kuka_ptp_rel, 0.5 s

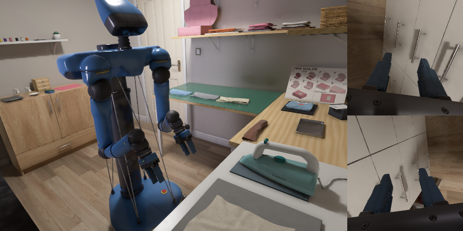R joints -3 -13 141 -1 -95 -88, 426 -206 770, 53 0 -85, -85 0 -53, 45. L joints -34 -10 138 -18 -99 -63, 404 76 770, 54 0 -84, 84 0 54, 45. Torso joints 494. Base. Camera 1012 -723 1380, -63 69 -36, 76 65 -6

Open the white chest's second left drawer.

L: PTP_REL {A1 -3.01, A2 -0.12, A3 -18.18, A4 -9.22, A5 26.37, A6 10.24}
L: GRIP(41.2)
